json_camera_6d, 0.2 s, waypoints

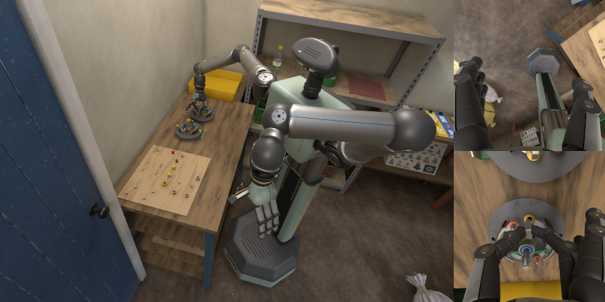R -191 -287 1762, -8 71 70, -97 -22 11, 5, tips 0 -13 144, 23 85 142, 0 9 146, -23 78 145. L 75 171 733, -8 71 70, -52 -63 58, 126, tips 0 76 145, 23 -74 147, 0 -74 147, -23 -74 147. Base. Camera 1135, 8 -71 -70
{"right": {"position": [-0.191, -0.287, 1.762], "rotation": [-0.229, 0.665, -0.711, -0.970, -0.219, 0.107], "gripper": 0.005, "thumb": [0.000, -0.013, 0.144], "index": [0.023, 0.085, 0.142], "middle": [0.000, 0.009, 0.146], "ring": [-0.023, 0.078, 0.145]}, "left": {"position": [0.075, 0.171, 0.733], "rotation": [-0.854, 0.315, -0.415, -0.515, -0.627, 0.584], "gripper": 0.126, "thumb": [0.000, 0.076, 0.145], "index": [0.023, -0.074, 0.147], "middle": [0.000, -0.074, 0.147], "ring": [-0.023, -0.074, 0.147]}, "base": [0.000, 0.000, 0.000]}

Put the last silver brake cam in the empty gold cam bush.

{"right": {"position": [-0.192, -0.283, 1.767], "rotation": [-0.227, 0.669, -0.708, -0.970, -0.217, 0.106], "gripper": 0.000, "thumb": [0.000, -0.002, 0.139], "index": [0.023, 0.086, 0.141], "middle": [0.000, -0.007, 0.139], "ring": [-0.023, 0.078, 0.145]}, "left": {"position": [0.075, 0.171, 0.732], "rotation": [-0.853, 0.314, -0.416, -0.515, -0.628, 0.583], "gripper": 0.126, "thumb": [0.000, 0.076, 0.145], "index": [0.023, -0.074, 0.147], "middle": [0.000, -0.074, 0.147], "ring": [-0.023, -0.074, 0.147]}, "base": [0.000, 0.000, 0.000]}
